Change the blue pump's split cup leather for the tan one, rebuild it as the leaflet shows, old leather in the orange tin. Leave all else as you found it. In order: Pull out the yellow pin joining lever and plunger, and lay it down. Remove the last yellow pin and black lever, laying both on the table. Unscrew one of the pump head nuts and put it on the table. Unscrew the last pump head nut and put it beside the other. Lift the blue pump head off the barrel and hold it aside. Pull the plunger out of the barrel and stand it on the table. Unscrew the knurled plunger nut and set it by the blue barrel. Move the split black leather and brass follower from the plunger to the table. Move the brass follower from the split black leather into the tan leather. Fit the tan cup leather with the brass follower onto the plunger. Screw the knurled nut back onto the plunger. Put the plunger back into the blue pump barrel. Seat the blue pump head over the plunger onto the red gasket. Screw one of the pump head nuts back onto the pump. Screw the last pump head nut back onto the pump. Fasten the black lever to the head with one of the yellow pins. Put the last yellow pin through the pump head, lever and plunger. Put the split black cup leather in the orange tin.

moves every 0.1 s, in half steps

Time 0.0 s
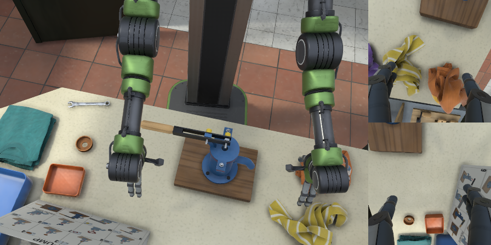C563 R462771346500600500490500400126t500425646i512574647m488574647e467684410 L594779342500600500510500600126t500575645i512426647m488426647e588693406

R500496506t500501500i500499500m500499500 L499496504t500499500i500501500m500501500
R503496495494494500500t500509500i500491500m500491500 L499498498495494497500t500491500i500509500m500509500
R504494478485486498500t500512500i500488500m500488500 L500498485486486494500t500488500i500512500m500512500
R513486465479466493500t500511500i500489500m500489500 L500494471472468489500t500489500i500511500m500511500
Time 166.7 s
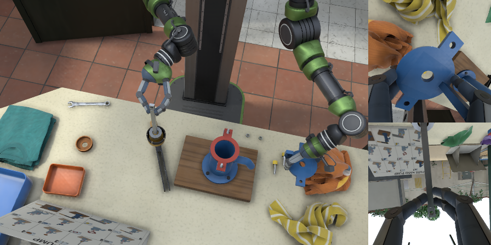C563 R471731379493526404600501493006t500489644i512512646m488512646e462724510 L592779356482598492408480467066t500543643i512459645m488461645e588719447

R364570540500462500500
R367574536500462500500
R375578536499464498500
R392588531498472499500
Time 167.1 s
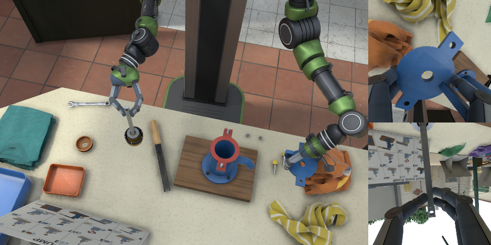C563 R452743384513527405599500514006t500489644i512512646m488512646e469721526 L592779356482598492408480467066t500543643i512459645m488461645e588719447

R414596525496480499500
R445596518t500521489i500478490
R470592511498494501500
R488588508
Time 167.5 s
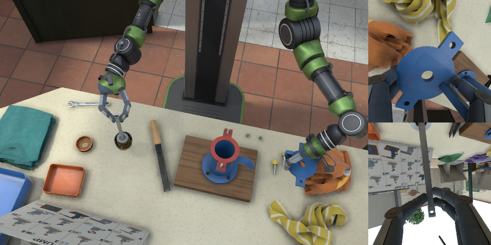C563 R443758386520526405598501521006t500489644i512512646m488512646e476721523 L592779356482598492408480467066t500543643i512459645m488461645e588719447

R497580505
R502570506
R499552504
R497536505
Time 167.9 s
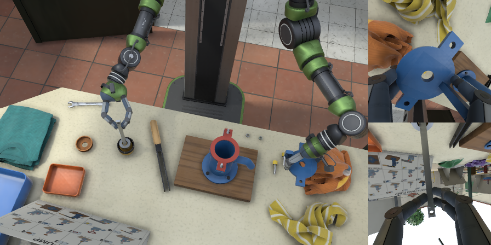C563 R443770387520526406598501521006t500489644i512512646m488512646e475722519 L592779356482598492408480467066t500543643i512459645m488461645e588719447

R495520506
R495512504t500519490i500480490m500481490
Rt500509496i500491496m500491496
R497502505t500499500i500501500m500501500
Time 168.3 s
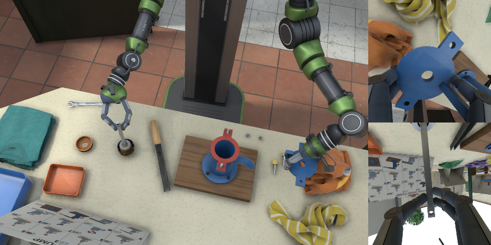C563 R442772386520526405598501521007t500488644i512512646m488512646e475722518 L592779356482598492408480467066t500543643i512459645m488461645e588719447

Rt500499500i500502500m500502500
Rt500498500i500503500m500503500
Rt500497500i500504500m500504500
Rt500491500i500509500m500508500
Rt500489500m500508500
